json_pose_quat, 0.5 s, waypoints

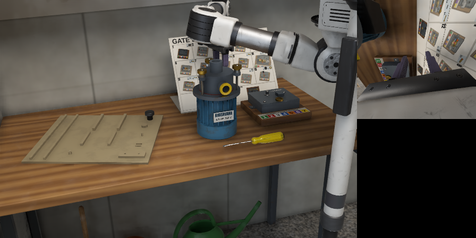R 755 -126 166, 0 0 -100, 96 -26 0, 46. Base. Camera -287 1029 663, 68 -61 -41, -68 -73 -5
{"arm": {"position": [0.755, -0.126, 0.166], "rotation": [0.001, -0.795, -0.606, 0.002], "gripper": 0.046}, "base": [0.000, 0.000, 0.000]}

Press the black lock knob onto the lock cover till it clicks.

{"arm": {"position": [0.832, 0.001, 0.158], "rotation": [-0.002, -0.803, -0.596, -0.004]}}
